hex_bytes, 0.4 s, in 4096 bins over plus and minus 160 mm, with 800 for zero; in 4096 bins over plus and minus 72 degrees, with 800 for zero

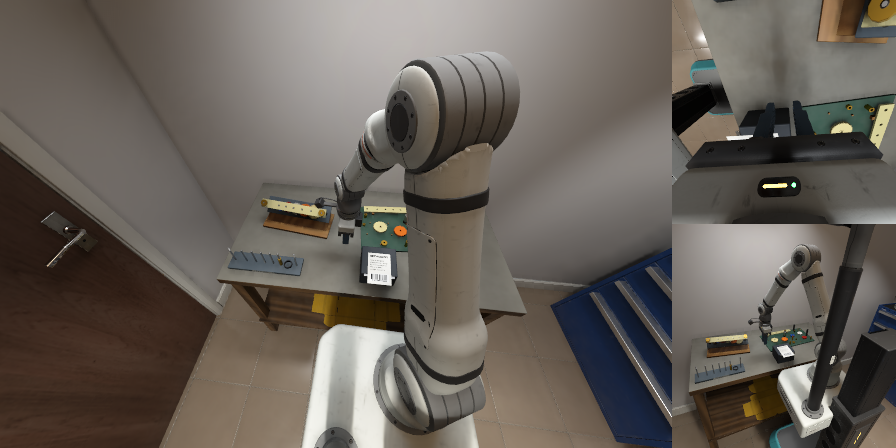R 35 618 449, -1 100 -1, 12 1 99, 25. Base. Head 8 51. Camera 746, 0 77 63, 100 0 0

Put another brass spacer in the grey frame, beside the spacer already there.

3819618518017FF807C5A800800800800800
